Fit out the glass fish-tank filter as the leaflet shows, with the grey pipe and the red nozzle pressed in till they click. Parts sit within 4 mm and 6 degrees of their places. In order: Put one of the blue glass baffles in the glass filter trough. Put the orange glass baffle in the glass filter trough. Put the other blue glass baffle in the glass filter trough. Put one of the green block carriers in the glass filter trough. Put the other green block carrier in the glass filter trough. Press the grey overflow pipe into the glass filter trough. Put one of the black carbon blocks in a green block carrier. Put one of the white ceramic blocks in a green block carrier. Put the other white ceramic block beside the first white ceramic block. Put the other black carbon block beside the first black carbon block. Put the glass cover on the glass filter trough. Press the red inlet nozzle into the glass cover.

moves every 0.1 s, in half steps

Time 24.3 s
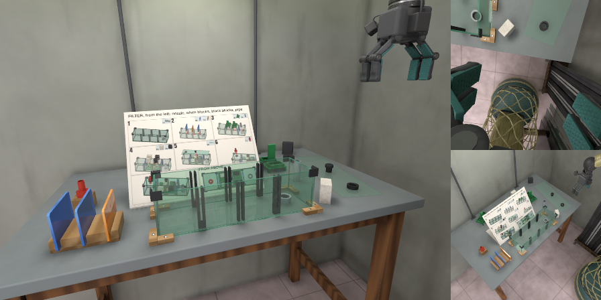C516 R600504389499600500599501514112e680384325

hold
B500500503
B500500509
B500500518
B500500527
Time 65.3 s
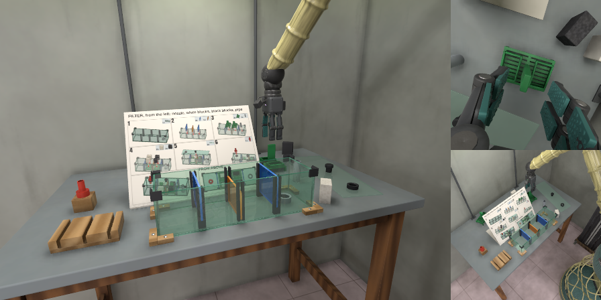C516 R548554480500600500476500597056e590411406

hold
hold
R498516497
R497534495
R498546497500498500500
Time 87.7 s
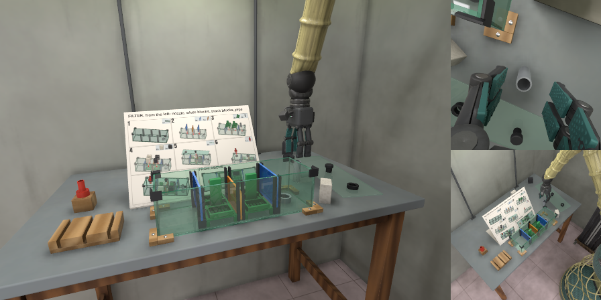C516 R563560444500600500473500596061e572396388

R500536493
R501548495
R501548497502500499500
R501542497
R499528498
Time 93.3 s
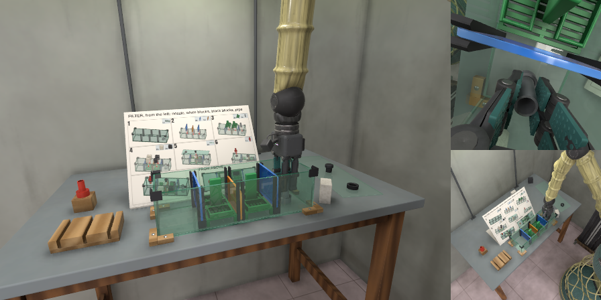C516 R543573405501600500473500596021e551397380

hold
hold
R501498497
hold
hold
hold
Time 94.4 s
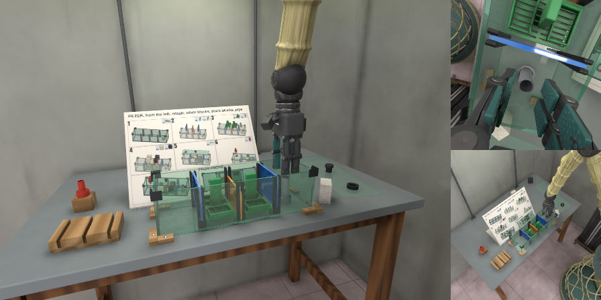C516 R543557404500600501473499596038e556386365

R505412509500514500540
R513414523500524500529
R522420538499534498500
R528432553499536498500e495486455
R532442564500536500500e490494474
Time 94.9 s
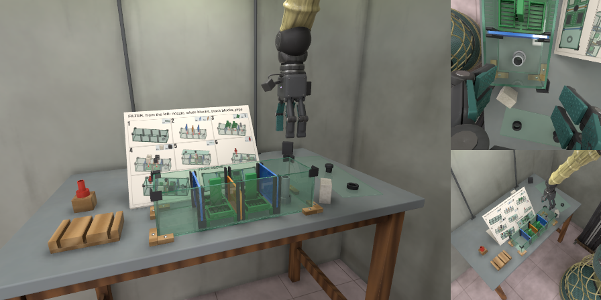C516 R547534412500600500497500600084e560377346

R533450569500538500500e486500492
R529454571502538499500e482506505
R524462574501536497500e478512515
R520468576499536498500e474518522
R514474577500536500500e469520527
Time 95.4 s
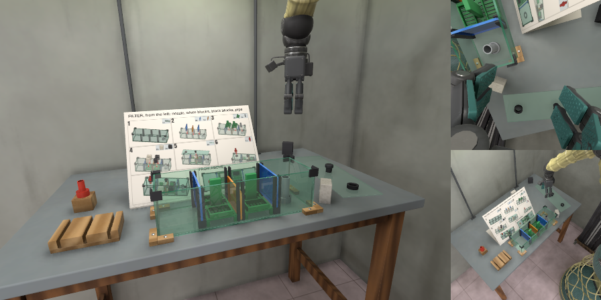C516 R555522433500600500533500594084e556379348

R509478576503536501500
R503482574502538499500
R496486574502538499500
R489492573502536499500
R483498570500536500500e457540541
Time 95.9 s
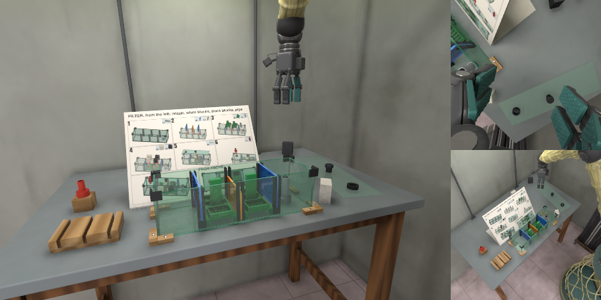C516 R555518454501600500564499577084e546386358

R476504567501536502500e452544541
R469508566503536501500
R461512564503536501500
R457520562501536502500
R452528557500536500500
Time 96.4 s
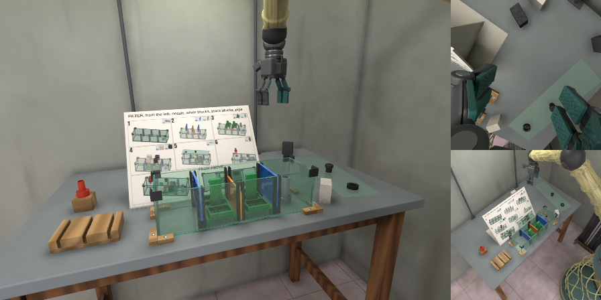C516 R546521472500600500587500550084e533400370

R447534556500536500500
R440544553503536501500e449566536
R439552547503536501500e448572534
R439564542501536502500e451576535
R441574538501536502500
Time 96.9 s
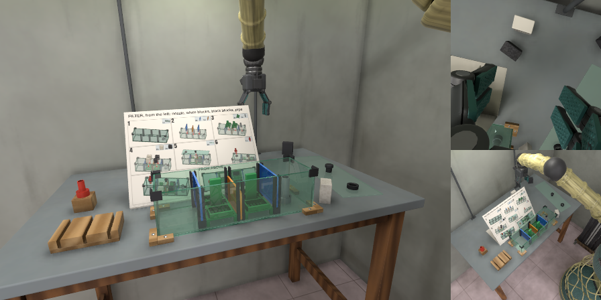C516 R530534487501600500599499516084e519420380

R449586532501532502500
R456592523503530501500
R467594514503526501500e471570526
R479590507501520502500e477566525
R490572503501514502500
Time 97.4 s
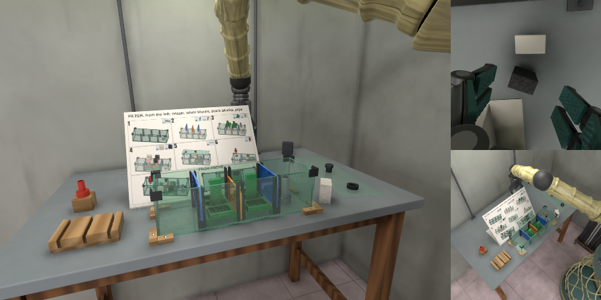C516 R519559493501600500599499489084e510441389

R496550500501510502500
R499522498
R501504497
hold
hold
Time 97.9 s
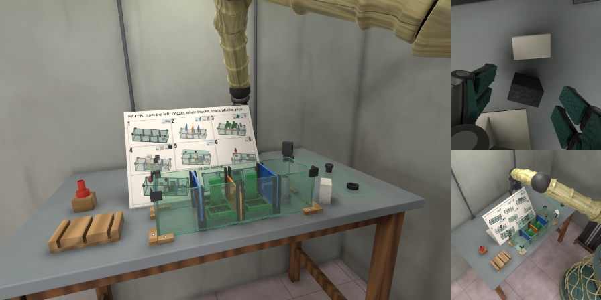C516 R518566494500600500599500485084e509445391

R503514498
R504530495
R502532496
R502526499
R502512499
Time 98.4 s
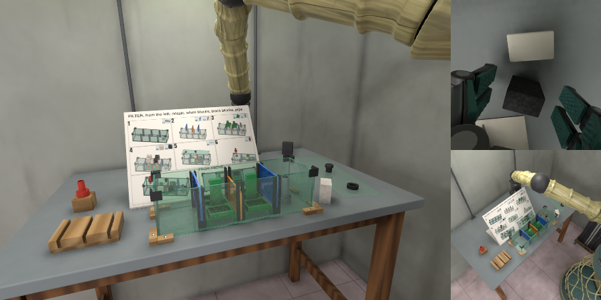C516 R519573493500600500599500485084e510448393

hold
hold
R499498498501498502460
R499498498500498500460
R501498497500500500460
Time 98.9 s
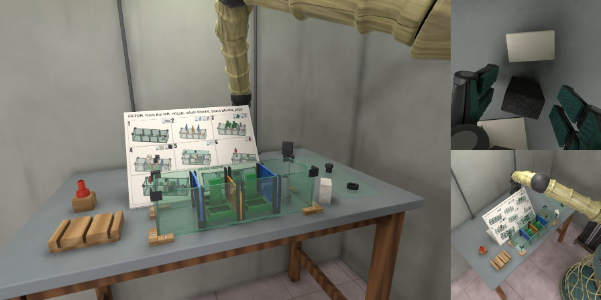C516 R519573493500600500599500486071e510448393

R499498498502500499460
R499498498502500499460
R499500498500500500490
R502498499500500500490
R502498499500500500490
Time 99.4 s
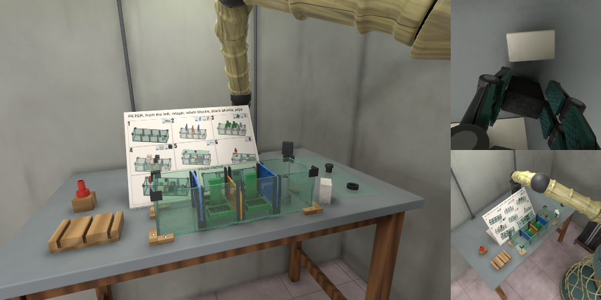C516 R519573493500600501599500486049e510448393

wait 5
R499498498
hold
hold
hold
R501470497e496488489
R501442497e498472480
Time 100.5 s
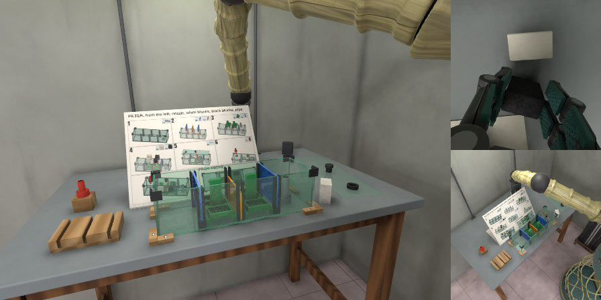C516 R519571493500600501599500486049e509447392

R499420498e501462478
R501414497e505456476
R508414493500498500500e508450474
R518422487500496500500e511450475
R543432471499494498500e516444472
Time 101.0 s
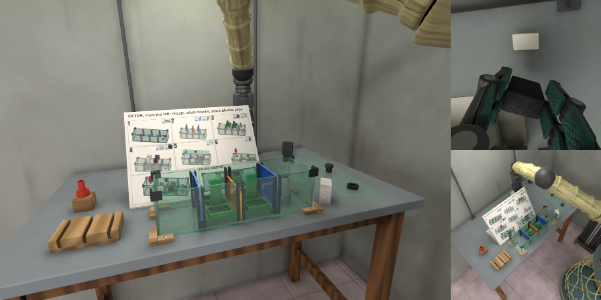C516 R522547491500600501599500488049e511434385

R567442452499492498500e523434468
R579456441500492500500e529432467
R580466435500492500500e529436467
R578474432499492498500e527442466
R575478425499492498500e527444463
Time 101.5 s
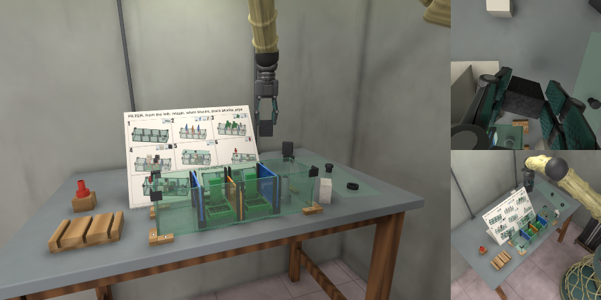C516 R543537474499600501600501495049e519415375

R571482418499492498500e528446461
R563484413499492498500e526448457
R553486407497490499500e523450452
R543490402497490499500
R526494397499490498500
